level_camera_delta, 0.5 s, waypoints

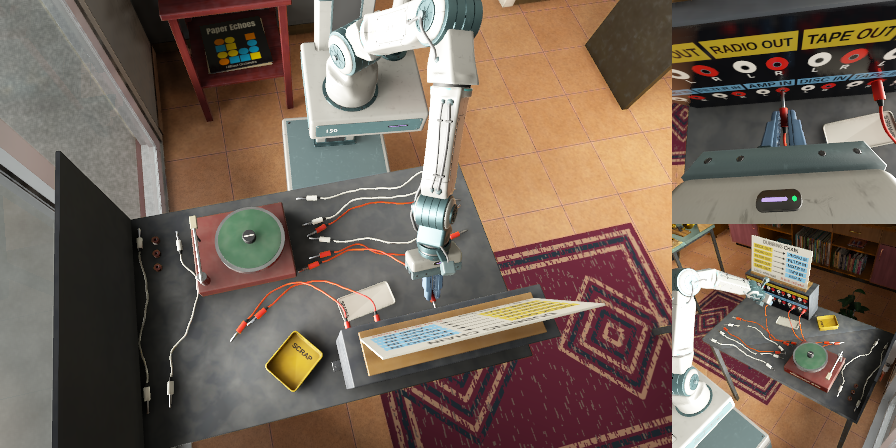R 267 943 219, 14 82 -55, -97 1 -23, 10. Camera 1020, 5 93 38, 100 -5 0

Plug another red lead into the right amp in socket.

R502499489500500500490
